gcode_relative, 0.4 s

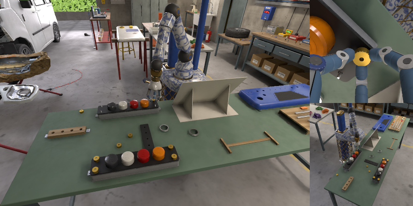R 276 -282 67, 3 -7 -100, -23 97 -7, 19, tips 0 -19 147, 17 10 146, -11 7 146. Base. Camera 1220 -479 700, -81 17 -57, 20 98 1

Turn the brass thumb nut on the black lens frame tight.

G91 G1 X-0.1 Y-0.5 Z0.3 A2.3 B-2.1 C-50.1 S3.9
